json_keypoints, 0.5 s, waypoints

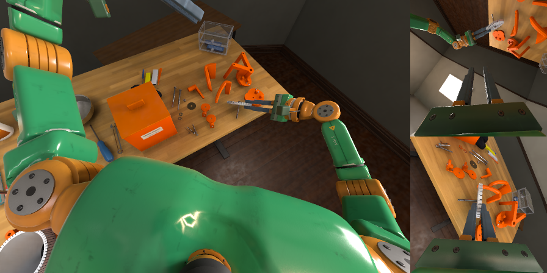R 457 -57 69, 32 78 -55, 80 9 60, 9. L 439 127 335, 19 -82 -54, 66 51 -55, 21. Camera 111 16 501, 38 10 -92, 26 -97 0
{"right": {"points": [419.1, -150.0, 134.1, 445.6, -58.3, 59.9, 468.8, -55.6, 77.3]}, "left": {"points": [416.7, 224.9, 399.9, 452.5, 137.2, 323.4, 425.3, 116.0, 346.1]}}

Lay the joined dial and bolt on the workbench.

{"right": {"points": [418.6, -150.1, 120.9, 448.9, -58.1, 49.4, 464.8, -56.2, 61.3]}, "left": {"points": [415.9, 224.6, 400.1, 451.6, 137.0, 323.4, 424.4, 115.8, 346.1]}}
